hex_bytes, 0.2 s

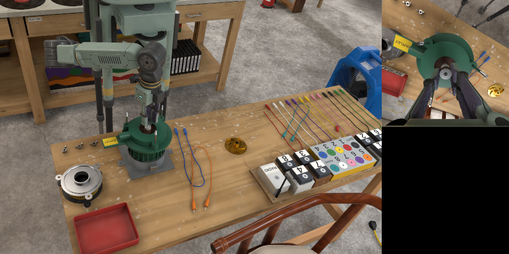R -42 797 862, 0 100 0, 64 0 77, 23. Base. Camera 998, 9 69 72, 99 -13 0

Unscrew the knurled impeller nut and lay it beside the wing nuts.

80D7FF69A7FD80286FE31800800800
